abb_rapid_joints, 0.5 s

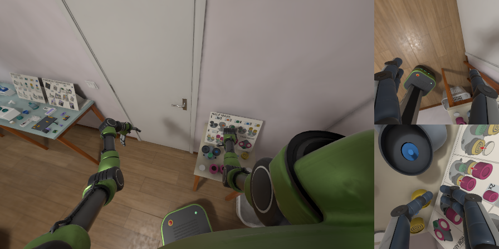R joints 30 15 64 -12 -95 -14, 488 -482 885, 32 -20 -93, 92 -17 35, 13, tips 0 -16 146, 12 15 146, -12 15 146. L joints 6 35 56 38 -71 110, 717 221 1031, 5 0 -100, 55 -84 3, 126, tips 0 75 145, 12 -74 147, -12 -74 147. Torso joints 833. Base. Camera 107 -24 1832, 59 -19 -79, -30 -95 0
T_ROB_R: MoveAbsJ [29.7,14.5,64.3,-12.3,-95.1,-14.3], vmax, fine, tool0;
T_ROB_R: g_MoveTo 13.5;
T_ROB_R: Set_thumb [0.0,-15.8,145.6];
T_ROB_R: Set_index [11.5,15.0,146.4];
T_ROB_R: Set_middle [-11.5,14.6,146.3];
T_ROB_L: MoveAbsJ [5.9,34.8,55.6,37.6,-71.0,110.0], vmax, fine, tool0;
T_ROB_L: g_MoveTo 126.1;
T_ROB_L: Set_thumb [0.0,75.2,145.4];
T_ROB_L: Set_index [11.5,-74.1,146.5];
T_ROB_L: Set_middle [-11.5,-74.1,146.5];
Set_torso [833.4];
Set_base [0.0,0.0,0.0];

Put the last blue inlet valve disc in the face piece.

T_ROB_R: MoveAbsJ [31.7,11.4,64.6,-4.2,-82.7,25.2], vmax, fine, tool0;
T_ROB_R: g_MoveTo 13.3;
T_ROB_R: Set_thumb [0.0,-15.9,145.6];
T_ROB_R: Set_index [11.5,15.1,146.4];
T_ROB_R: Set_middle [-11.5,14.7,146.2];
